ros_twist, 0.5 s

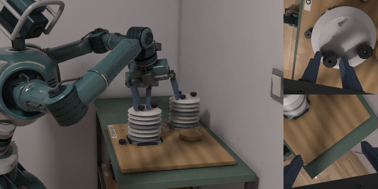R 435 -325 241, 33 22 -92, 87 -46 20, 110. L 437 -120 158, 0 -1 -100, 100 -3 0, 34. Base. Camera 77 -1545 582, 24 94 -25, 97 -24 0

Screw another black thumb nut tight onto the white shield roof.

right_twist: {linear: {x: 0.000, y: 0.000, z: 0.000}, angular: {x: 0.00, y: 0.00, z: 0.00}}
right_gripper: {position: 0.110}
left_twist: {linear: {x: -0.001, y: 0.001, z: 0.000}, angular: {x: 0.00, y: -0.02, z: -1.74}}
left_gripper: {position: 0.012}
cmd_vel: {linear: {x: 0.000, y: 0.000}, angular: {z: 0.000}}
